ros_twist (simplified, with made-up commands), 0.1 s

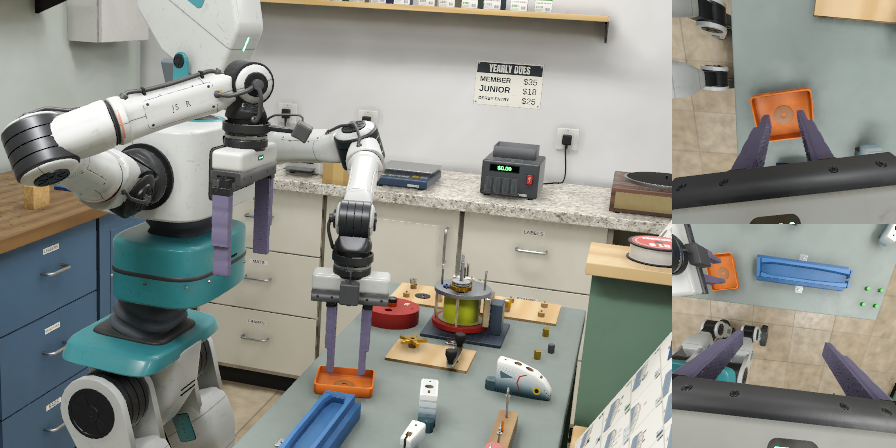R 320 -340 271, 0 0 -100, 0 -100 0, 128. L 428 -132 41, 0 0 -100, 97 24 0, 42. Base. Camera 877 -1585 654, -31 92 -23, 94 33 5

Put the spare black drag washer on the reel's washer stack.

right_twist: {linear: {x: 0.000, y: 0.000, z: 0.000}, angular: {x: 0.00, y: 0.00, z: 0.00}}
right_gripper: {position: 0.128}
left_twist: {linear: {x: -0.001, y: 0.125, z: 0.130}, angular: {x: -0.01, y: -0.01, z: -0.27}}
left_gripper: {position: 0.042}
cmd_vel: {linear: {x: 0.000, y: 0.000}, angular: {z: 0.00}}
